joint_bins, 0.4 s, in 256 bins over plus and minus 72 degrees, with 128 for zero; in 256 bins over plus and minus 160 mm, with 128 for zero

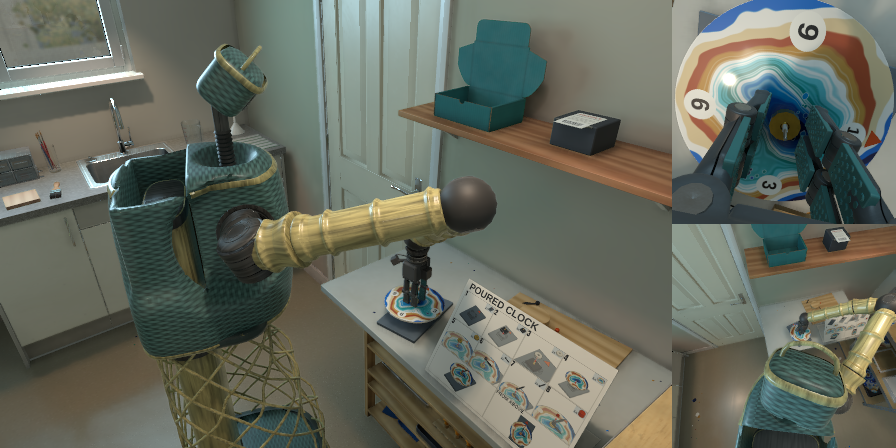R joints 114 30 45 123 -89 -51 143, 575 -81 87, 0 1 -100, 85 53 1, 34. Torso joints 763. Base. Camera 45 -1224 1060, 20 85 -49, 97 -25 -4

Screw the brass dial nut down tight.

128 128 128 128 127 128 50 78 128 128 128 128
